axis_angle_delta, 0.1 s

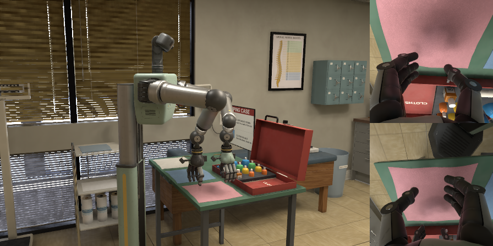R 295 -124 74, 0 -1 -100, -55 84 -1, 54, tips 0 -37 145, 23 35 146, 0 35 146, -23 35 146. L 447 -34 71, 1 0 -100, -53 85 0, 53, tips 0 36 145, 23 -35 146, 0 -35 146, -23 -35 146. Base. Camera 503 -1680 631, -17 97 -15, 99 17 0

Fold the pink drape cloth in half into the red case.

right position: 0.0 0.2 -2.1; rotation: 0.69 -0.37 -0.61 0.1; gripper: 5.4; thumb: 0.0 0.0 0.0; index: 0.0 0.0 0.0; middle: 0.0 0.0 0.0; ring: 0.0 0.0 0.0
left position: 0.0 0.2 -2.0; rotation: -0.51 -0.82 0.26 0.1; gripper: 5.4; thumb: 0.0 0.0 0.0; index: 0.0 0.0 0.0; middle: 0.0 0.0 0.0; ring: 0.0 0.0 0.0
base: 0.0 0.0 0.0
